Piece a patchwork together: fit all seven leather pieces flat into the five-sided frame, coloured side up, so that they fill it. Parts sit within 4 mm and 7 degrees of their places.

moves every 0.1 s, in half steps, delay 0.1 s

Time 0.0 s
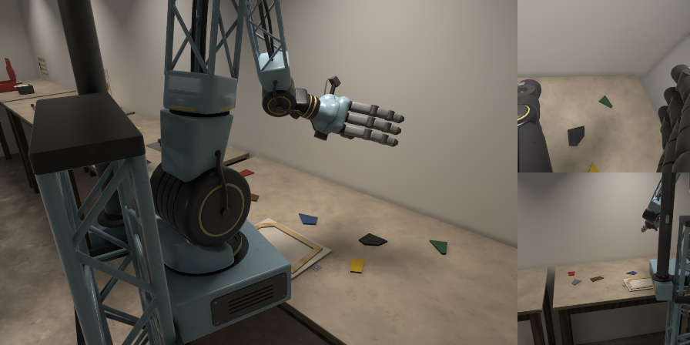C524 R567576482587543522538466414152t500408676i530590678m500590678r470590678e484450407

hold
B495500500
B482500500
B467500500
B460500500
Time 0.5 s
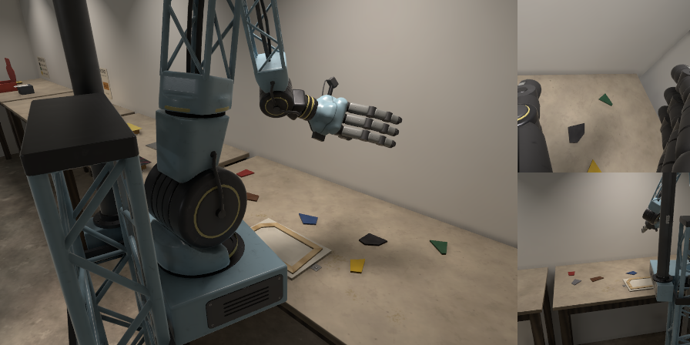C524 R563577480587544522538466414152t500408676i530590678m500590678r470590678e482450406

B465500500
B479500500
hold
hold
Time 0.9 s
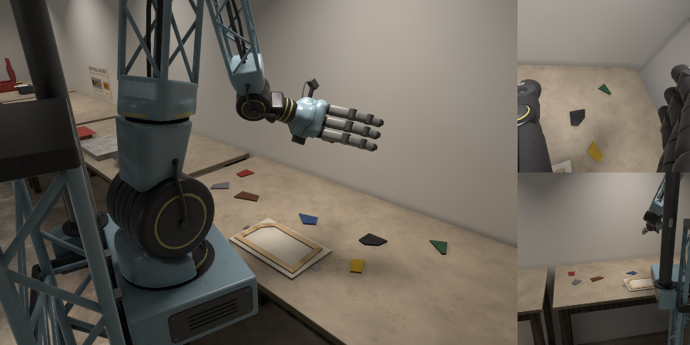C524 R552576474588543522538466414152t500408676i530590678m500590678r470590678e470450399

hold
hold
hold
hold
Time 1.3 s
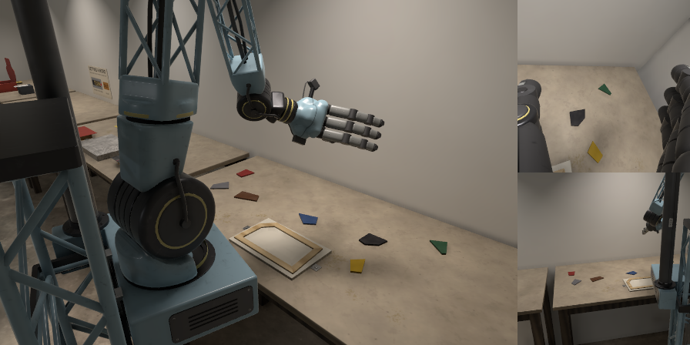C524 R552576474587543522538466414152t500408676i530590678m500590678r470590678e470450399

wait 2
Ri500501500r500501500
Ri500508497r500508497
Ri500517491r500517491
Ri500528483r500528483
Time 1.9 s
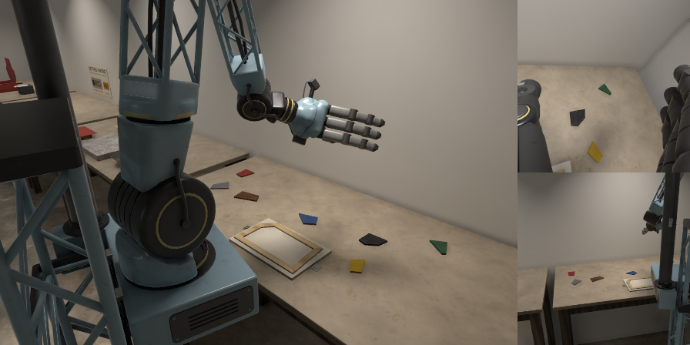C524 R552576474587543522538466414152t500408676i530595676m500590678r470595676e470450399

hold
Ri500515488r500515488
Ri500508493r500508493
hold
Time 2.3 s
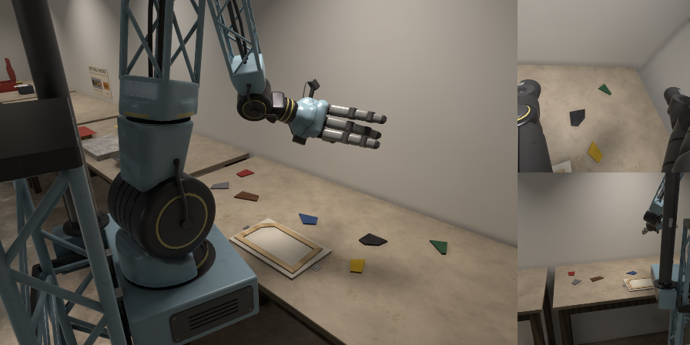C524 R552576474587543522538466414152t500407676i530621660m500590678r470621660e470450399

hold
R502500501t500503500m500498500
R502500504497498500500t500506500m500494500
R506502511492492501500t500508500m500491500
R511506518484486500500t500510500m500491500
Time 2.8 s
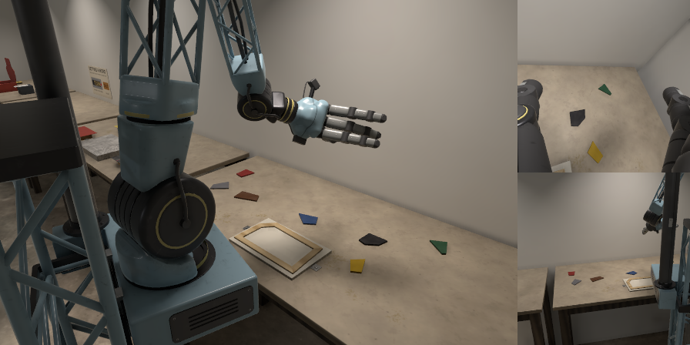C524 R553576475587543522539466414152t500411676i530625657m500587679r470625657e470450399

R519510527476478497500t500510499m500491499
R525512538466470497500t500509499m500490499
R532514549457462494500t500507500m500490500
R536514553453456493500t500506500m500490500
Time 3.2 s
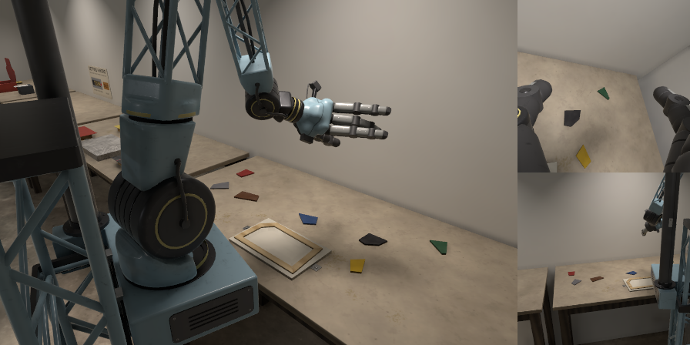C524 R556578481584546527550451428128t500423676i530625657m500574678r470625657e473450401

R540516551448450492500t500506500m500489500
R541518547445448489500t500507500m500489500
R541518544445446487500t500508500m500489500
R541518541447446485500t500508499m500489500
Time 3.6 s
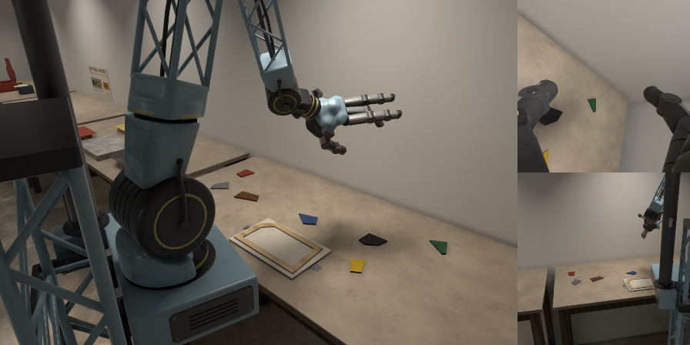C524 R564581491577553536563428470107t500430676i530625657m500561678r470625657e479452405

R543518535448446484500t500509499m500489499
R542518528451444483500t500509500m500489494
R543520524452444482500t500509500m500489489
R542520516451444481500t500509500m500489486
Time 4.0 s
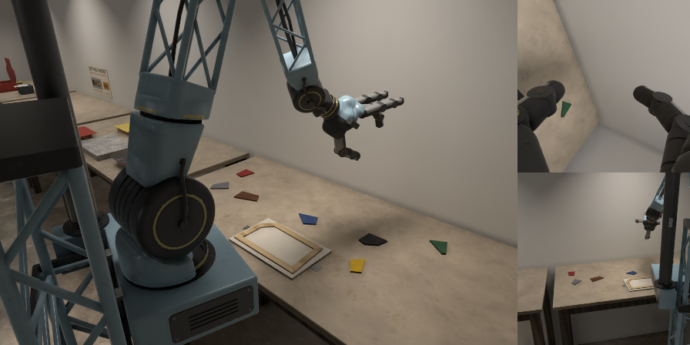C524 R572586500568559543555420524084t500439676i530625657m500546676r470625657e486455408

R533522502452444479500t500509500m500495493
R523522489452444479500t500510496m500496493
R518524476453444480500t500510491
R521522476453444480500t500511487m500498497
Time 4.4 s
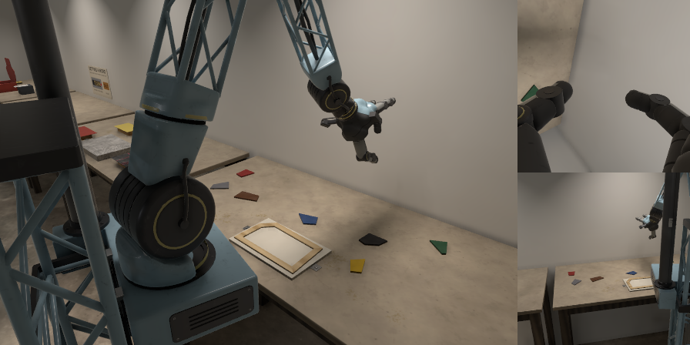C524 R579591501559566547524430568062t500450675i530625657m500536663r470625657e490457411

R533524478455444479500t500509487
R541526483455444479500t500504493
R552528487455444482500t500501496
R559526490455442482500t500501498
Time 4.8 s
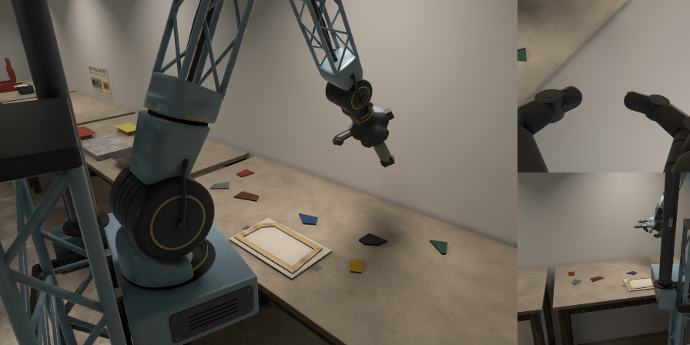C524 R585596496551573546482457588048t500463660i530625657m500534660r470625657e496458411

R567526490455442482500t500500502i500499501m500497499r500499501
R570528487458442482500t500502503i500495505m500493498r500495505
R561528476456440483500t500501499i500499500m500501500r500499500
R551528460458440484500i500501499m500503501r500501499
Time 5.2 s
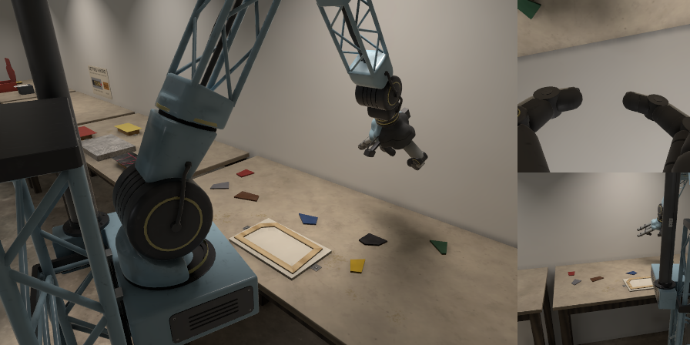C524 R597602495543581541441490581044t500463660i530624658m500531659r470624658e508464411

R545526449457440486500e557524465
R544526443458440487500e553524464
R543526442458440490500e550524464
R541524438461442493500e547524464
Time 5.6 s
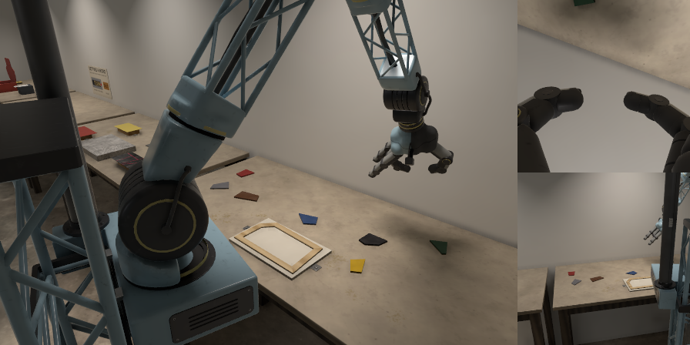C524 R608608485536588532413519546046t500464658i530625657m500534660r470625657e521469404

R537518442466450494500e542522467
R529516448471458496500e532520472
R520512462479468497500e521514482
R514508472484478500500e515510489
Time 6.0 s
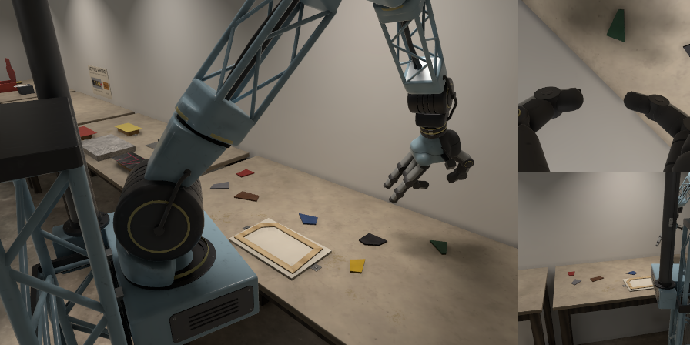C524 R615612473530593521405530505046t500464658i530625657m500534660r470625657e529474397

R508504485490488499500e510504495
R504500493
R501500498
R500500500500500500500
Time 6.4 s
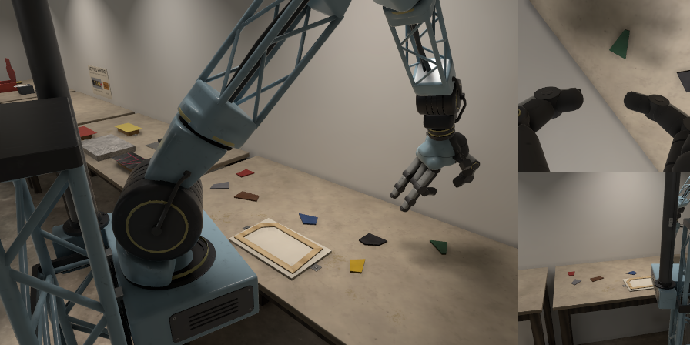C524 R617613469529594518405531492046t500464658i530625657m500534660r470625657e532475395

hold
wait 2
R500508500e499508502
R500522500e499522502
R500536500e500536500
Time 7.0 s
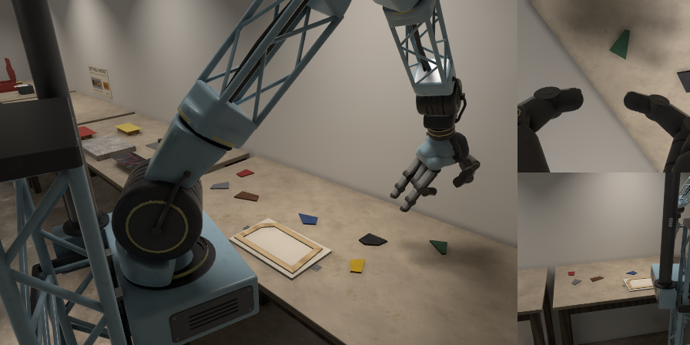C524 R617614469529594517405531492046t500464658i530625657m500534660r470625657e532475395

R500548500e502544501
R500554500e505548504
R500550500e503546503
R500544500e500542500
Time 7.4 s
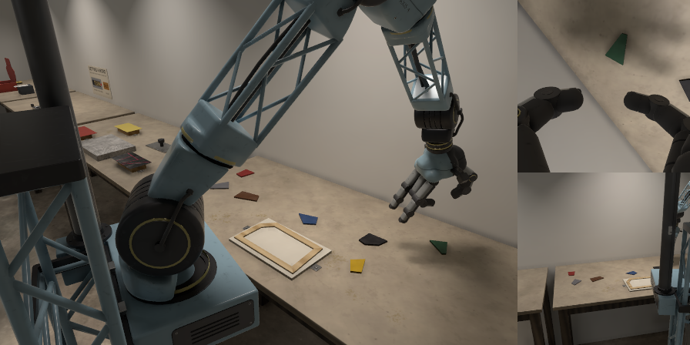C524 R617623469529594517405531492046t500464658i530625657m500534660r470625657e532484396

R498540499e498542499
R500542500e500544500
R500540500e498542499
R500542500e500542500
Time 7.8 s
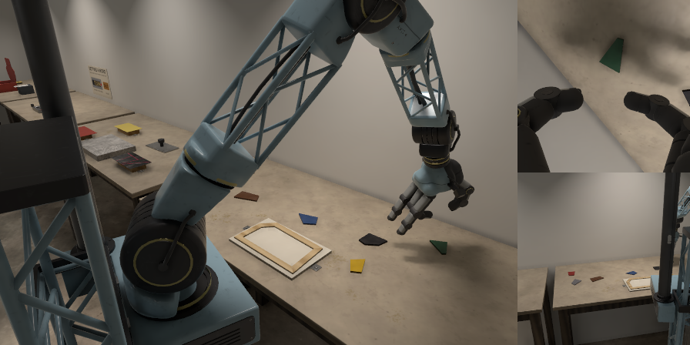C524 R617632469529594517405531492046t500464658i530625657m500534660r470625657e532493396

R500540500e500542500
R500540500e498542499
R500530500e494538495
R498516499e495524496
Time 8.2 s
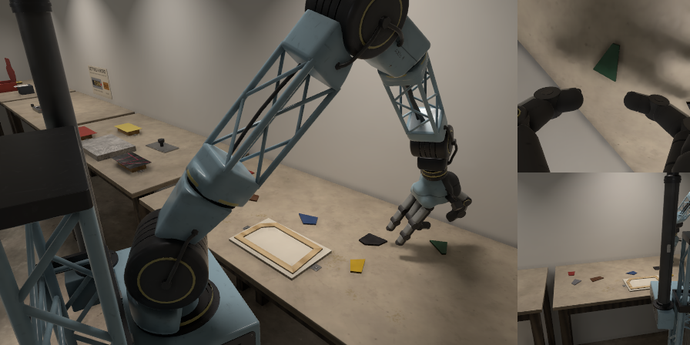C524 R617641469529594517405531492046t500464658i530625657m500534660r470625657e532502396

hold
hold
hold
hold
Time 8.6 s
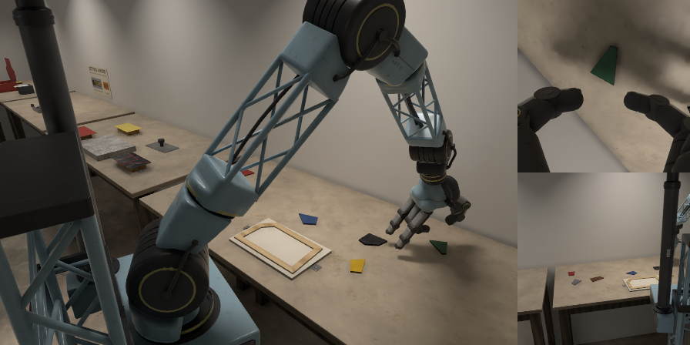C524 R617643469529594517405531492046t500464658i530625657m500534660r470625657e532505395

R506508502496500507500
R512518508491500516500
R522536511485500527500
R527544515481500534500
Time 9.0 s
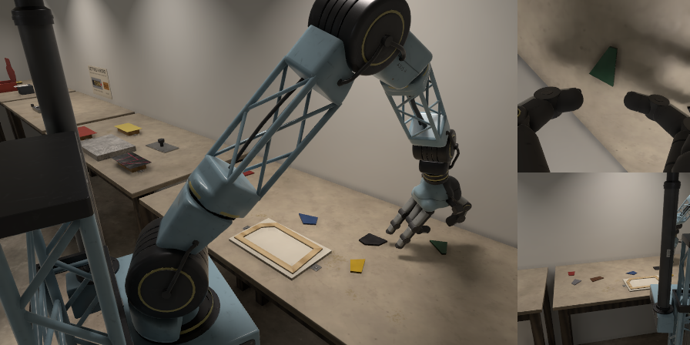C524 R618645469524596515404525491046t500464658i530625657m500534660r470625657e535508395

R525548517481500537500
R521546513484500531500
R512536508490500518500
R505524504496500507500
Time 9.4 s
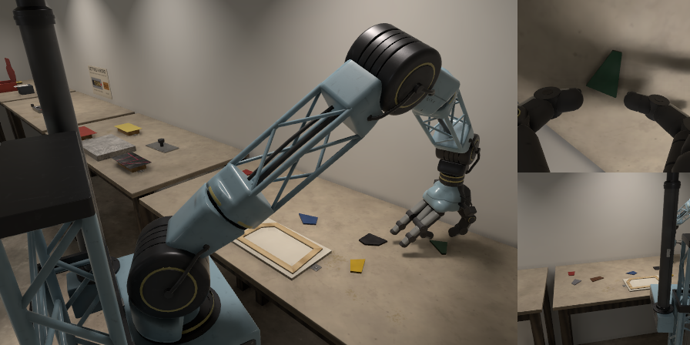C524 R623654472500600502401501489046t500464658i530625657m500534660r470625657e551525401

R500514500
R501508498
hold
R500500500
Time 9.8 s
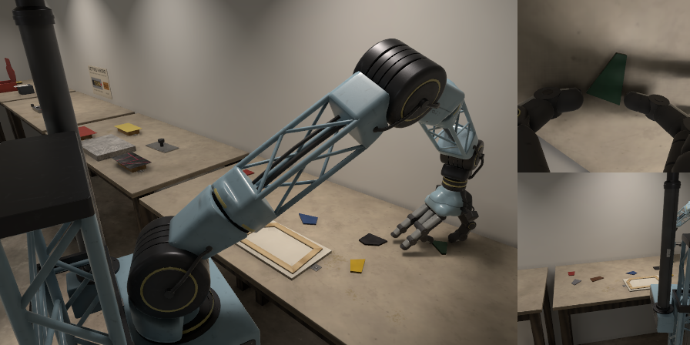C524 R623658472497600500401497489046t500464658i530625657m500534660r470625657e554529403

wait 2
R500502500
R500506500500502500500
R500510500
R500510500
